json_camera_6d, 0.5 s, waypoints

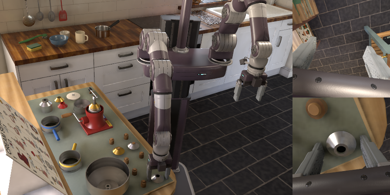R 52 354 1305, -6 85 53, 98 -6 21, 72. L 442 -1 1274, -6 84 53, 99 -1 14, 94. Base. Camera 1012, 6 -84 -53
{"right": {"position": [0.052, 0.354, 1.305], "rotation": [-0.211, -0.526, 0.824, 0.976, -0.059, 0.212], "gripper": 0.072}, "left": {"position": [0.442, -0.001, 1.274], "rotation": [-0.122, -0.536, 0.835, 0.990, -0.011, 0.138], "gripper": 0.094}, "base": [0.000, 0.000, 0.000]}

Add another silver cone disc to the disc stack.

{"right": {"position": [0.052, 0.355, 1.307], "rotation": [-0.211, -0.526, 0.824, 0.975, -0.059, 0.212], "gripper": 0.048}, "left": {"position": [0.441, 0.000, 1.274], "rotation": [-0.122, -0.538, 0.834, 0.990, -0.012, 0.137], "gripper": 0.094}, "base": [0.000, 0.000, 0.000]}
